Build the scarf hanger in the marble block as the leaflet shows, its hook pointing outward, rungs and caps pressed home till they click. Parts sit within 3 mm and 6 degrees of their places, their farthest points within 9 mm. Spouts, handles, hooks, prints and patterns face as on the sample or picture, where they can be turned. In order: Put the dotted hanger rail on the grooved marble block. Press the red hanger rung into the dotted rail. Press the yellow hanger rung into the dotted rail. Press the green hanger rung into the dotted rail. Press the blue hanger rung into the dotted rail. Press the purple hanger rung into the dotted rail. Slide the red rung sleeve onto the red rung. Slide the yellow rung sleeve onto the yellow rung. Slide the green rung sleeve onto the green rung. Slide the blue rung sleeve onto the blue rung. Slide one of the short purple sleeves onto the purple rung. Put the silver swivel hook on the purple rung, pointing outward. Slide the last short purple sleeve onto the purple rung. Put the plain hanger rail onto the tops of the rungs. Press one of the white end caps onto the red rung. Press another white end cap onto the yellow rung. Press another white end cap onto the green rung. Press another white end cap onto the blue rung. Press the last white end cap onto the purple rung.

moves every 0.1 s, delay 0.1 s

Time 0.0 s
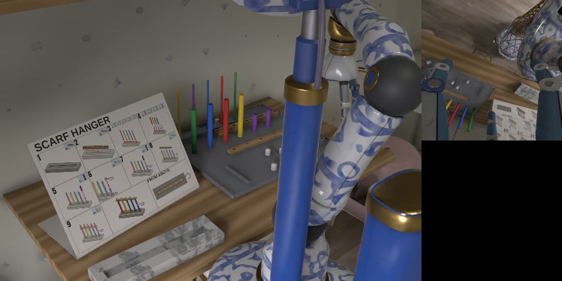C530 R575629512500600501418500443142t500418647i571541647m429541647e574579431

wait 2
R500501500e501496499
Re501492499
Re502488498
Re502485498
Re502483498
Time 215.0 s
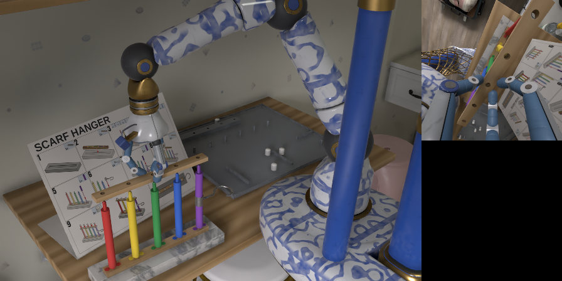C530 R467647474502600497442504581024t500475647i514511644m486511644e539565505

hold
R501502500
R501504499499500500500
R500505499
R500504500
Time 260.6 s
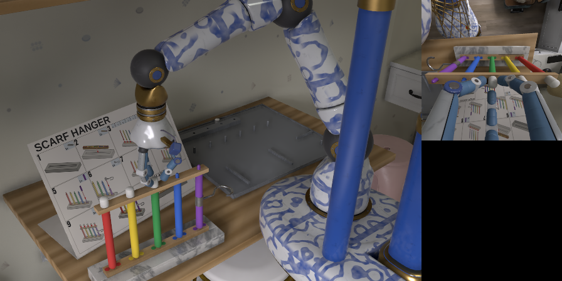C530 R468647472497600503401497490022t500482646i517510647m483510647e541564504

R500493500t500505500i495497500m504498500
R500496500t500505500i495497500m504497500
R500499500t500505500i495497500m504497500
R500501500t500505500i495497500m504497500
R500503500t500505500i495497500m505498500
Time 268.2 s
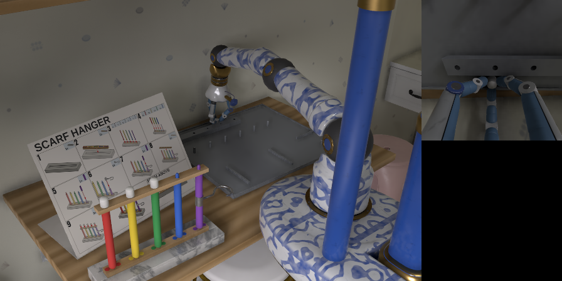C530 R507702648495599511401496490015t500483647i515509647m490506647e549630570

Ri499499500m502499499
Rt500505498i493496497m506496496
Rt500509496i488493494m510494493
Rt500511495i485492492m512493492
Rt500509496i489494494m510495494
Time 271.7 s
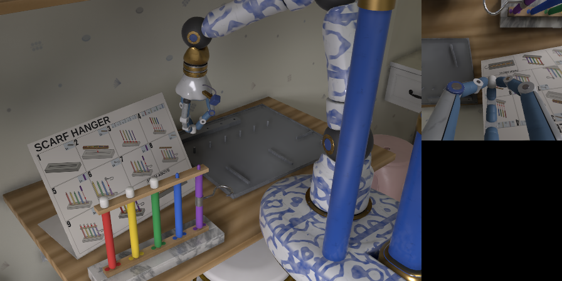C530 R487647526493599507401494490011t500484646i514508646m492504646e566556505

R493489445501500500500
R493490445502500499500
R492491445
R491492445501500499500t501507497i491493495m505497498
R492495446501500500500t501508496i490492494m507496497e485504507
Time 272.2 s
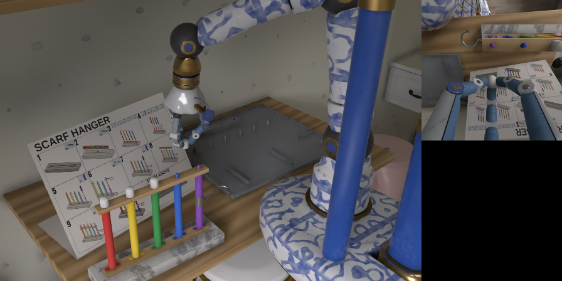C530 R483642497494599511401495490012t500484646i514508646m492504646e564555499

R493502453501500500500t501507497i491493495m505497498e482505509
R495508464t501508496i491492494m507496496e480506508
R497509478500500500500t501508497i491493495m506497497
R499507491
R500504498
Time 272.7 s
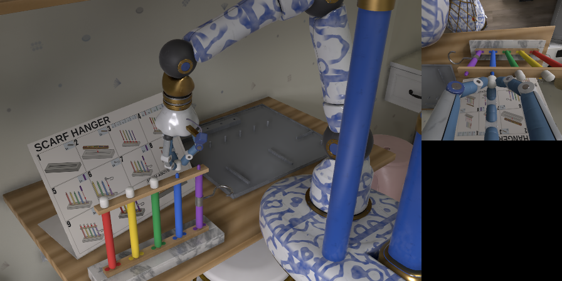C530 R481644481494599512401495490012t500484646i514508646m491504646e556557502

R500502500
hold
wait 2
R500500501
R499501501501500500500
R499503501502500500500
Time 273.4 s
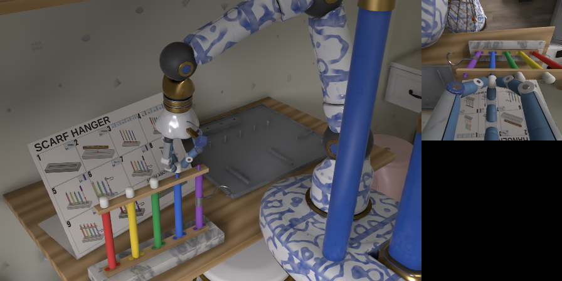C530 R480645481494599512401495490012t500484646i514508646m491504646e556558502

R499504501502500500500
R500505501502500500500
R500505501
R500504500
R500503500
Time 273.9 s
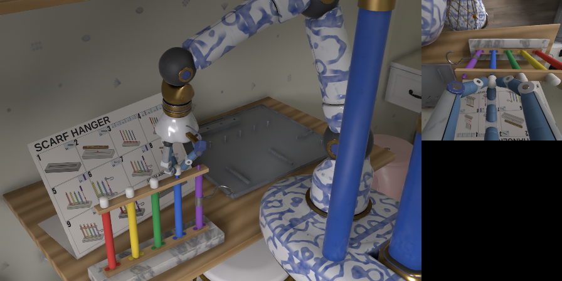C530 R480647481494599515401495490012t500484646i514508646m491504646e554558503

R501502500
hold
R500500500
hold
R500500500
R500501500
R500503500
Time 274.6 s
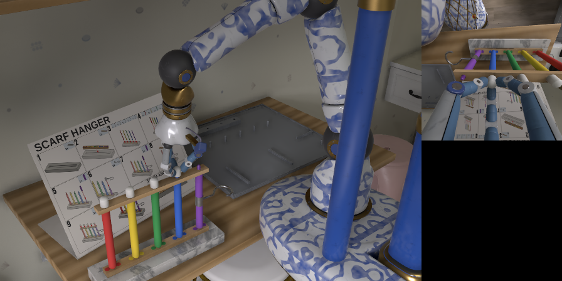C530 R480648481494599515401495490012t500484646i514508646m491504646e554558503

R500503500t500504498i496496498m503498499
R500502500t500501500i499500500m501500500
Rt500499500i501500500m499500500
Rt500498500i501501500m499501500
Rt500498499i502501499m498501499
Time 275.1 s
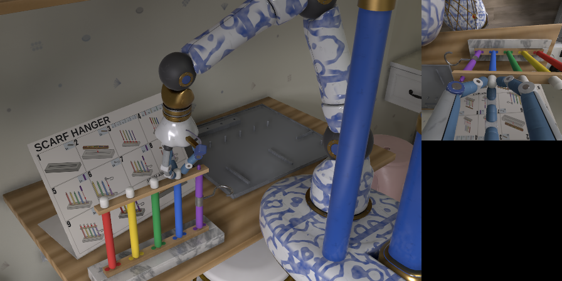C530 R480649481494599515401495490015t500483647i515509647m490505647e553559503

Rt500497499i502501499m497502499
Rt500497500i503501500m497502500
Rt500499500i501500500m495503500
R501497500499500500500i500500501m494504501
R501493500496500499500
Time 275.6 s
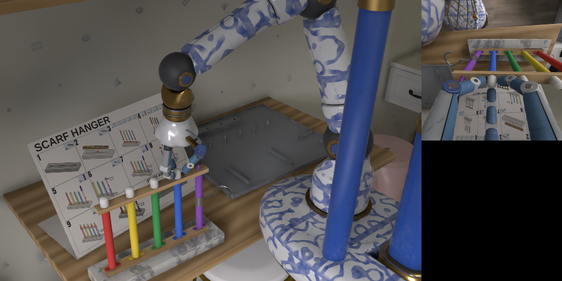C530 R480649481494599515401495490022t500480646i518510646m486507646e553558503

R501490499495500498500t500504500i497498500m504498500
R500490500i496497500m505498500
R500492500t500504501i496497500m505497500
R500495500t500504500i496498500m505497499
Rt500504500i496498500m505497500
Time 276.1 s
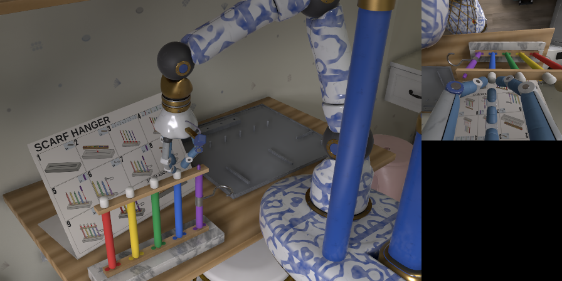C530 R480645481496599510401497490015t500484647i514508647m488507647e555558503

Rt500505500i496498500m505497500
R501502500t500505500i496498500m504498500
R501503500t500505500i496497500m505497500
R500504500t500505500i495497500
R500504500t500505500i495497500
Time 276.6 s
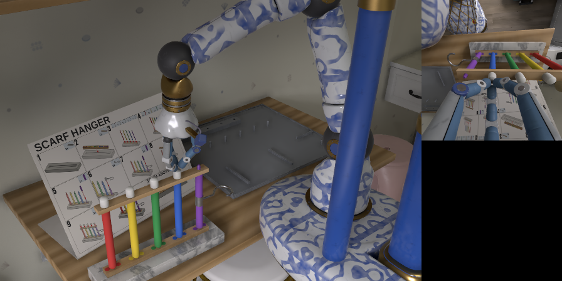C530 R481646481496599510401497490002t500491647i509505647m494504647e555558503

R500506500t500502499i498499499m503498498
R500509500t500504498i495497497m507496496
R500511501t500506496i492496495m510494494
R501512502
R501513501m510495495
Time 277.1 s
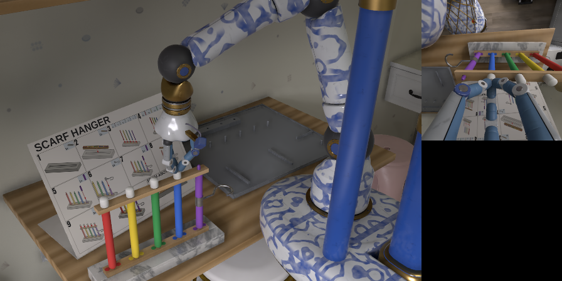C530 R480647481495599510401496490000t500491647i508504647m493503647e554558503

hold
hold
R500508502499500499500
R501503502i492496496
R504493506t500501498i497499498m504498497
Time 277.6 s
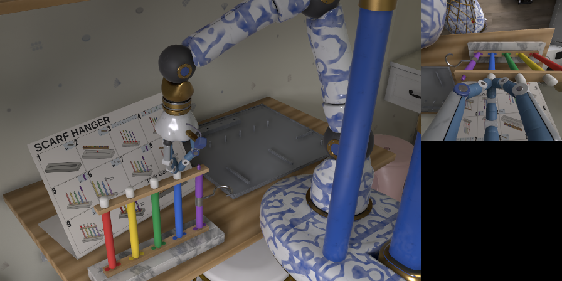C530 R480647481495599510401496490000t500492646i508504647m494503647e555558503

R508484511500501499500t500491500i506504499m493505499
R517483521t500484500i513508500m485508499
R525490531499501500500t500485501i513508501m485509500
R531501539499502500500
R533509542
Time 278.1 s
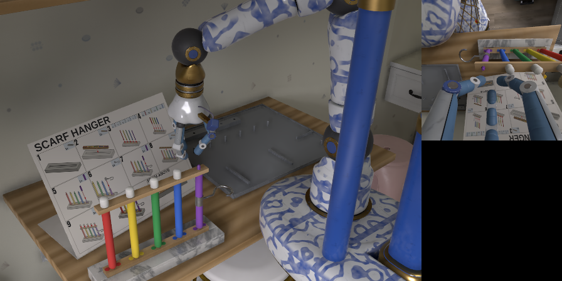C530 R490642493495600509400496492030t500476647i519511647m481511646e570554490

R534514543500502499500
R534515543
R534516543499501499500
R534517543499501499500
R534517543500502499500
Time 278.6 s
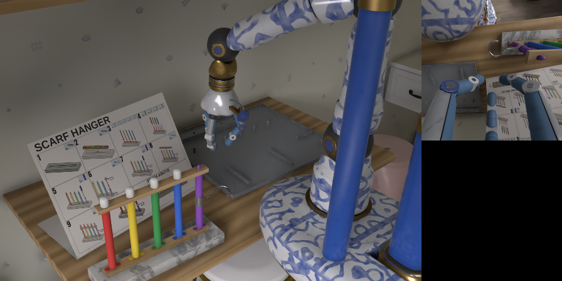C530 R508650516496600507400497495033t500475647i521512647m479512646e577554479

R534517543
R534517542500501499500
R535517542500502499500
R536517541500502499500
R538518539
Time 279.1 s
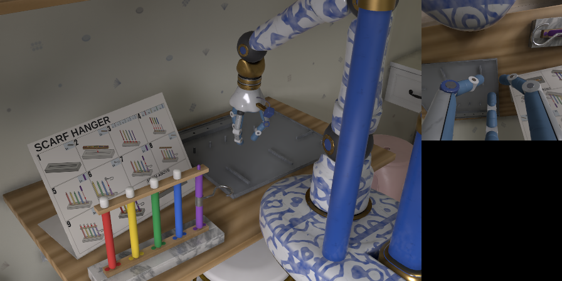C530 R527659538497600505400497498033t500475647i521512647m479512646e576554484

R539518538500501499500
R540518537500502498500
R540518536
R541518536500501499500
R541517536500501499500
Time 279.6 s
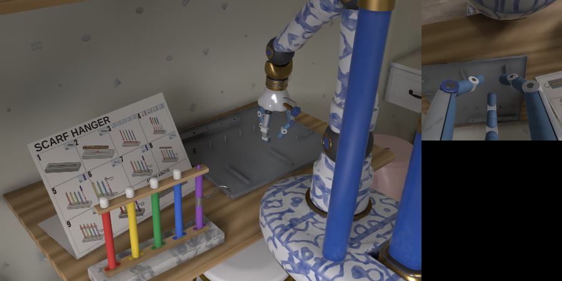C530 R548669557497600504400497500033t500475647i521512647m479512646e575554498

R542517536500502499500
R542518536500502498500
R541518536
R541518536500501499500e512511539
R541519535500501499500e515513539
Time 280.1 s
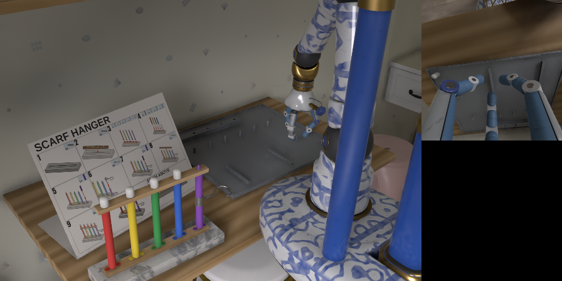C530 R570678575498600503400498503033t500475647i521512647m479512646e579558516

R542519536500502499500
R541519536
R541519536500501499500
R540520535499501498500
R538521534
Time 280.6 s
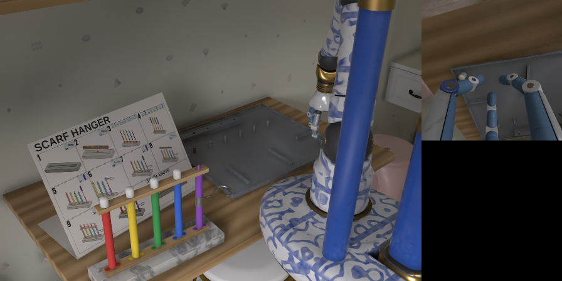C530 R593687593499600501400499506033t500475647i521512647m479512646e588567536

R534520532500501499500
R525516525
R515511516500501499500
R507506508
hold
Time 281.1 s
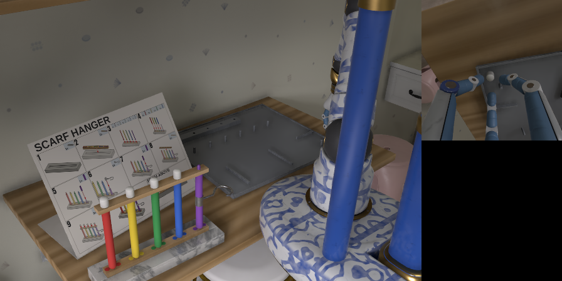C530 R605694604500600500400500508033t500475647i521512647m479512646e594576546

hold
hold
hold
R500502500
R500505500
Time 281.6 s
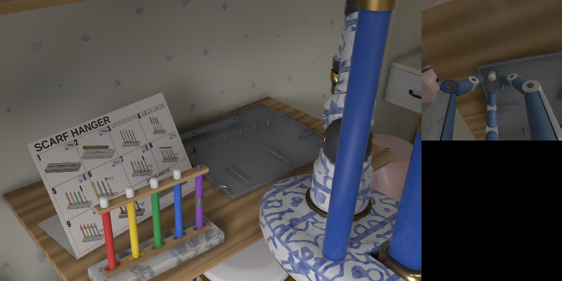C530 R605695604501600500400500508033t500475647i521512647m479512646e594576546

R500510500
R500514500t500503500i498499500m502499500
R500514500t500503499i496498499m503499499
R500512500t500507498i492495497m507496498
R500509499t500501500i499499500m501500500
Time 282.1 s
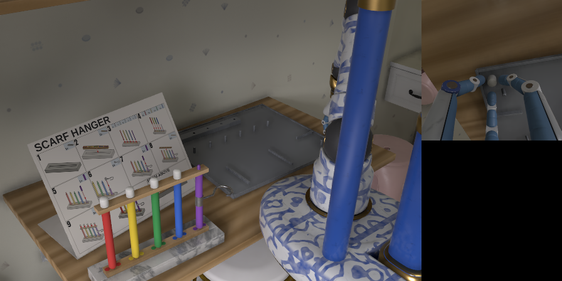C530 R605701604500600500400500508026t500479646i518510646m481511646e595579549

R500505500t500504499i496498498m504497499
Rt500498501i503502501m498501501
hold
Rt500501501i500500501m500500501
Rt500504500i498499501m503498501
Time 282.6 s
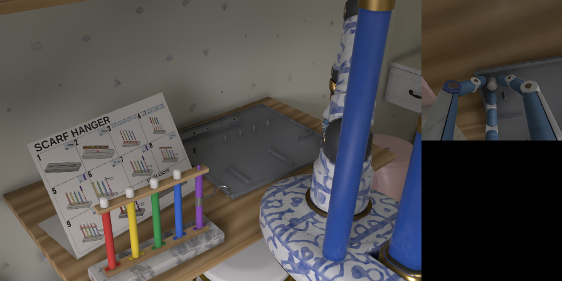C530 R605702604501600500400500508025t500479647i518510646m482511646e595580550

Rt500505500i497498501
Rt500505500i496498500m504498500
Rt500505500i496498500m505497500
Rt500505500i495497500m505497500
Rt500499500i500499500m505497500
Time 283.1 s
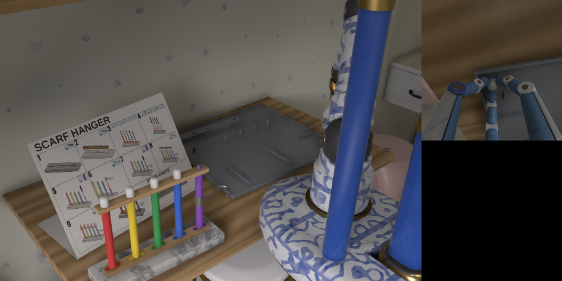C530 R605702604501600500400500508015t500486647i514508647m487508647e595580550

Rt500504498i495496497m505497497
Rt500508495i489494493m510494493
Rt500509496m509495494
hold
Ri491494495
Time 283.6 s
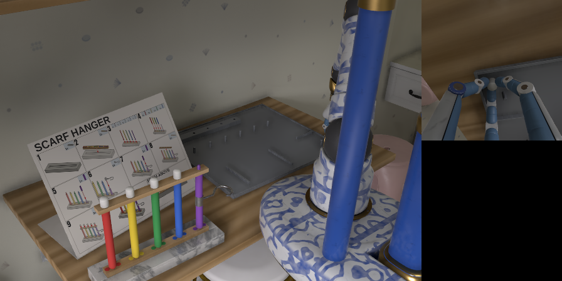C530 R605702604500600500400500508013t500486646i513508646m488507646e595580550

hold
hold
R499495499
R498489497
R492479491
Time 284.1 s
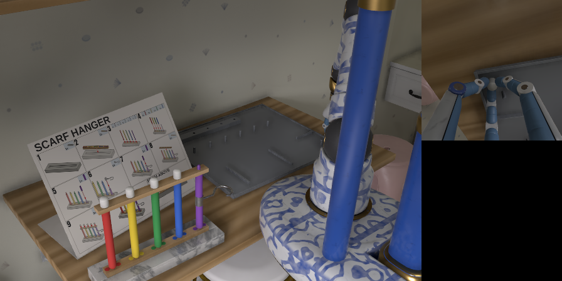C530 R604700603501600500400500508013t500486646i513508646m488507646e595578549

R484472484500499500500
R475470476
R467472470500499500500t500509495i489493494m510495494
R462476468500498500500t500510495i488492493m511494493
R459479466t500511495i487491493m513493493
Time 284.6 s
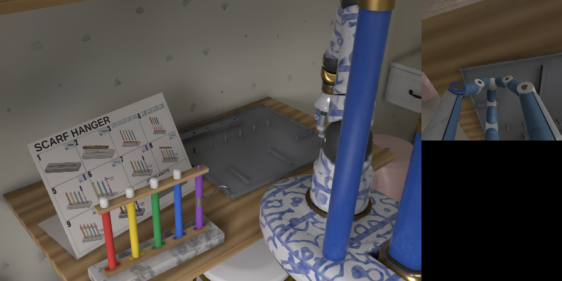C530 R590686591501600502400501506013t500486646i513508646m488507646e586565533

R458480466499498501500i487491492
R458481466499498501500
R459481466
R458482466499498500500
R458482466
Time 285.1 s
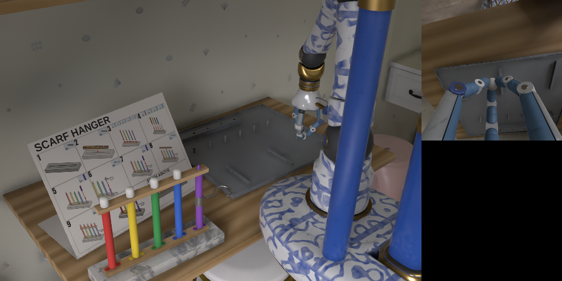C530 R568676573501600502400501503012t500486646i513508646m488507646e578557515

R458482466499498501500
R458481466499498501500
R458481466
R457482466499499501500
R458482465499498501500
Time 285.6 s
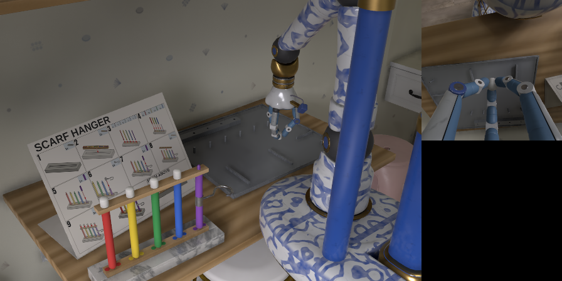C530 R546667555501600502400501500012t500486646i513508646m488507646e575554497

R458482465499498501500
R459481464499498501500
R461481463499498501500
R463482461499498500500
R464482459499498500500
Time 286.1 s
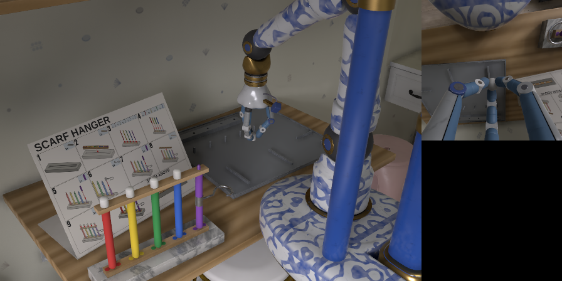C530 R526657536501600502400501497012t500486646i513508646m488507646e576554486

R466481457499498501500
R468481456499498501500
R468482455
R468483455499498501500e498501496
R468483454e496500500
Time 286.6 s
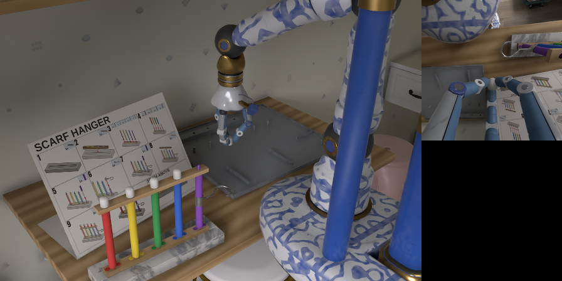C530 R509648513500600502400500493012t500486646i513508646m488507646e577554481

R469484454498498500500e492500507
R469487455498498500500e488499516
R473495462
R478502469499499501500
R487506481499499501500
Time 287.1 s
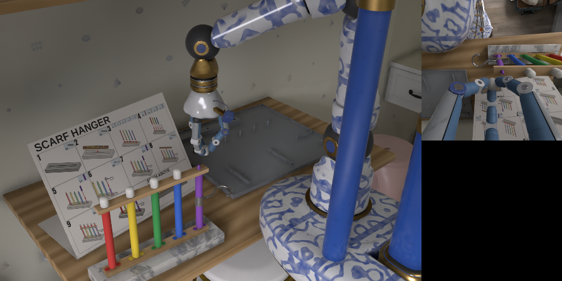C530 R494644492500600502400500491012t500486646i513508646m488507646e571554489

R494507491t501509496i489492494m510495495
R498504497t501508496i491493495m507496496
hold
hold
Rm508496496
hold
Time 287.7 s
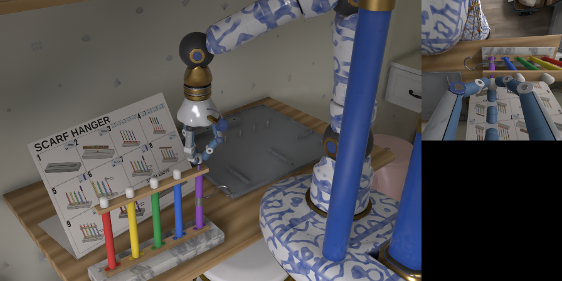C530 R493645490500600501400500490013t500486646i513507646m488507646e569554492

hold
R500501500499500500500
R500502500
R500503501498500500500
R501504501498500499500
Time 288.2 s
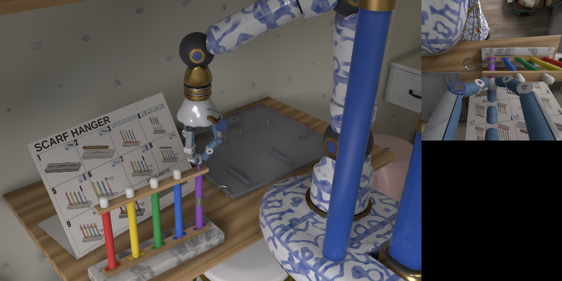C530 R493646490500600500400500490013t500486646i513507646m488507646e569554492

R501504501
R500505500499500500500
R500504500
R500503500
R500502500
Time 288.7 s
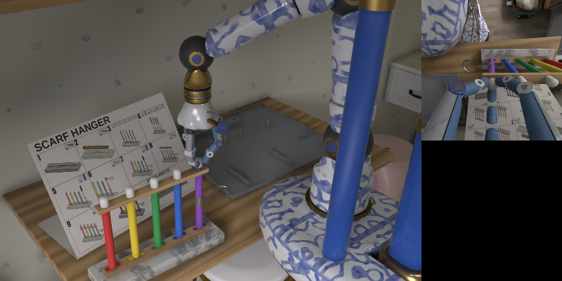C530 R493648490500600498400500490013t500486646i513507646m488507646e568554494

hold
hold
hold
R500502500
R500503500t501506497i492495496m505496497
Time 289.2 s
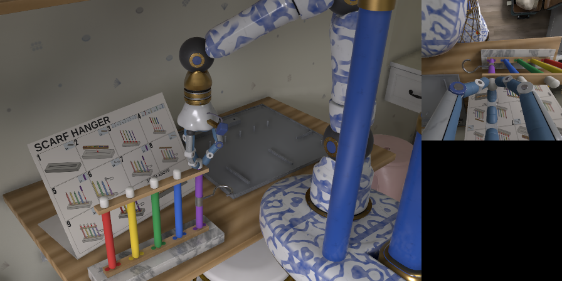C530 R493649490500600498400500490013t500486646i513507646m488507646e567554494

R500503500t500502499i497498499m502499499
R500501500t500499500i501500500m500501500
Rt500499500i501500500m499501500
Rt500498500i502501500m498501500
Rt500498500i502501500m498501500
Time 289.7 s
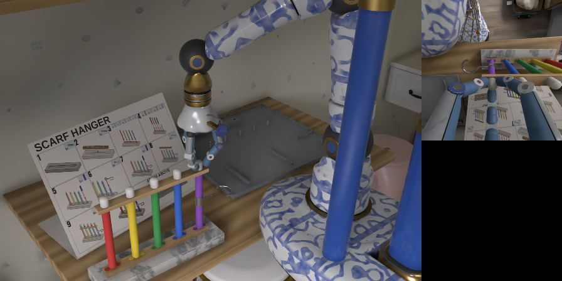C530 R493650490500600498400500490017t500484647i515509647m486508646e567555495

Rt500497500i503501500m498502500
Rt500497500i502501500m498501500
Rm498501500
hold
R500499500
R500494500
R500489500t500503500i497498500m502499500
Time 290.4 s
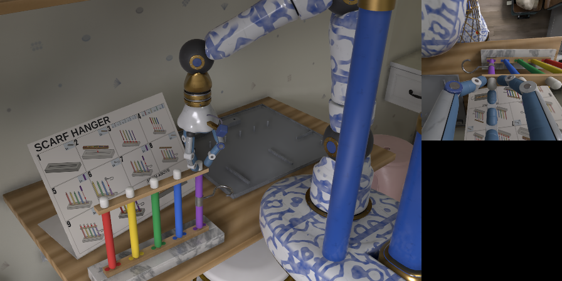C530 R493650490500600498400500490023t500481647i518510647m483510646e567554494

R500487500t500505500i495497500m504498500
R500489500t500505500i495497500
R499494500t500505500i494497499m504497500
R500497500t500505500i494497499m504497500
R500499500t500505500i495497500m504497500
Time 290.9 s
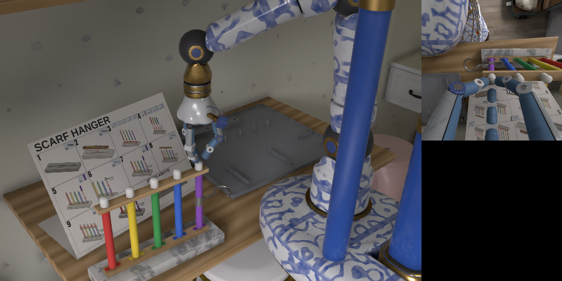C530 R493645490500600498400500490012t500487647i512506647m487507647e569554492

R500501500t500505500i496498500m505498500
R500503500t500505500i496498500m505498500
R500503501t500505500i495497500m505497500
R500504500t500504500i496498500m505497500
R500505500t500504498i495497497m505497497
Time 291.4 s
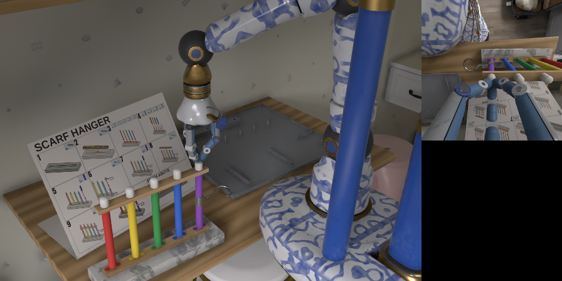C530 R493646490500600498400500490000t500493648i507504648m493505648e568554493

R500507500t500506497i493496496m507496496
R501510500t500508496i490495495m509495495
R501511500t500509496i489494495m510494495
R500513500
hold
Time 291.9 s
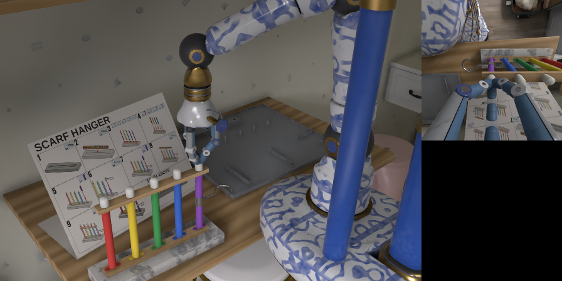C530 R493647490499600498400499490000t500493647i507504648m493504647e568554494

hold
R501508501
R501502500t500508496i490494495m509495495
R504491496t500499498i498499497m501499497
R509478491t500481500i514509499m486508499
